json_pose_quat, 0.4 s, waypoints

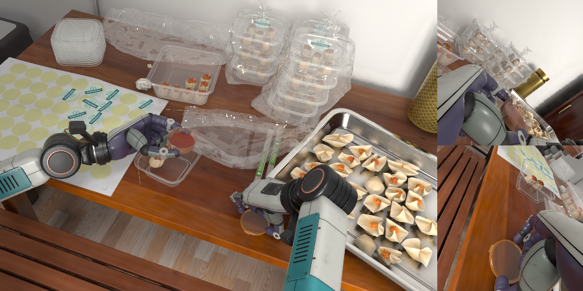R 540 -368 1, 0 0 -100, 35 94 0, 31, tips 15 13 109, 15 84 109, 6 36 86, -9 31 78, -19 32 71. L 572 -186 139, 0 -100 0, -100 0 0, 20, tips 15 -19 122, 14 -75 123, 7 -32 70, -8 -28 65, -17 -31 57. Camera 85 -396 733, 64 17 -75, 33 -94 7
{"right": {"position": [0.540, -0.368, 0.001], "rotation": [0.001, 0.177, 0.984, -0.001], "gripper": 0.031, "thumb": [0.015, 0.013, 0.109], "index": [0.015, 0.084, 0.109], "middle": [0.006, 0.036, 0.086], "ring": [-0.009, 0.031, 0.078], "little": [-0.019, 0.032, 0.071]}, "left": {"position": [0.572, -0.186, 0.139], "rotation": [0.498, 0.501, -0.501, 0.500], "gripper": 0.020, "thumb": [0.015, -0.019, 0.122], "index": [0.014, -0.075, 0.123], "middle": [0.007, -0.032, 0.070], "ring": [-0.008, -0.028, 0.065], "little": [-0.017, -0.031, 0.057]}}

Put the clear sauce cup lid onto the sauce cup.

{"right": {"position": [0.539, -0.368, -0.001], "rotation": [0.000, 0.178, 0.984, 0.000], "gripper": 0.011, "thumb": [0.015, 0.018, 0.108], "index": [0.016, 0.076, 0.108], "middle": [0.007, 0.033, 0.081], "ring": [-0.008, 0.030, 0.073], "little": [-0.016, 0.031, 0.065]}, "left": {"position": [0.572, -0.187, 0.139], "gripper": 0.005, "thumb": [0.016, -0.034, 0.118], "index": [0.016, -0.059, 0.121], "middle": [0.007, -0.033, 0.069], "ring": [-0.008, -0.029, 0.063], "little": [-0.016, -0.031, 0.057]}}
